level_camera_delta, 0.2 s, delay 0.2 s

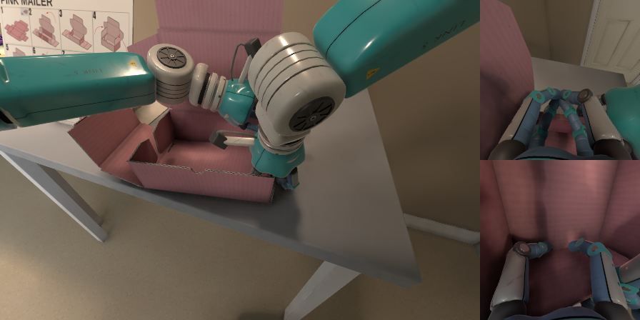R 61 274 259, 5 93 37, 78 -27 57, 38, tips 0 -26 123, 26 0 123, 0 26 123, -26 0 123. L 86 198 317, 93 38 -1, 25 -65 -72, 1, tips 0 8 122, 8 0 123, 0 -6 122, -5 0 121. Base. Head 2 44. Camera 1097, 0 69 73, 100 0 0

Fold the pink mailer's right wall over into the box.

R500501502500500500489t500506500i494500500m500494500r506500500 L469477501500499504499t500498498i494500498m500504498r499500499 B500500500
